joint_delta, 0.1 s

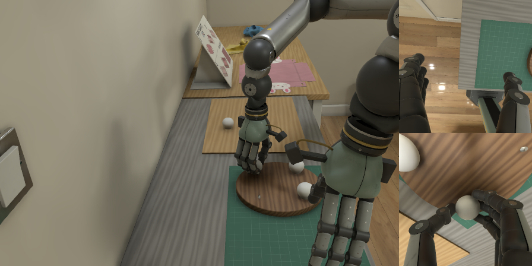R joints 92 21 -108 83 -73 4 102, 572 -108 50, 1 0 -100, 63 78 1, 35, tips 0 -24 144, 23 19 145, 0 29 147, -23 19 145. L joints 140 65 -134 125 -72 5 -125, 485 346 221, 26 -1 -97, 0 -100 1, 126, tips 0 76 145, 23 -74 147, 0 -74 147, -23 -74 147. Torso joints 721. Base. Camera 599 802 617, 12 -88 -45, -99 -10 -7

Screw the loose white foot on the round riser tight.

R501498500501500499788484t500510497i500500500m500486497r500499500 L500500501500500500500500 B500500500
